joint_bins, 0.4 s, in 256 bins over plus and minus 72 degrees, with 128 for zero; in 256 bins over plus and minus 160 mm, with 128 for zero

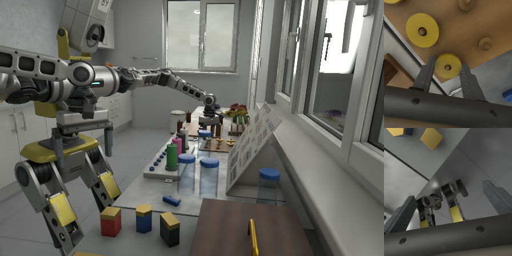R joints 129 58 -125 123 -74 79 -106, 361 -240 181, 0 0 -100, -30 -95 0, 110. L joints 43 94 -67 80 97 -67 -39, 310 607 26, 0 1 -100, -42 -91 -1, 41. Torso joints 326. Base. Camera 895 -660 420, -46 85 -24, 87 49 3

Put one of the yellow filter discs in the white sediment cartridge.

128 128 128 128 128 128 128 255 133 137 136 143 127 116 137 71 128 128 128 128
